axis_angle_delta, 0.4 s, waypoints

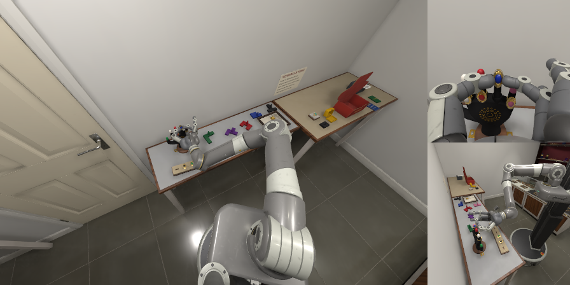R 584 494 230, 76 65 0, 65 -76 -2, 12, tips 0 -19 158, 30 95 176, 0 16 160, -30 95 176. Camera 10 170 951, 57 12 -82, 20 -98 0

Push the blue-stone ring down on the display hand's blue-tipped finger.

position: -0.1 0.1 -2.3; rotation: -0.59 -0.66 -0.46 0.1; gripper: 0.0; thumb: 0.0 1.2 -0.7; index: 0.0 0.0 0.0; middle: 0.0 -1.9 -1.1; ring: 0.0 0.0 0.0
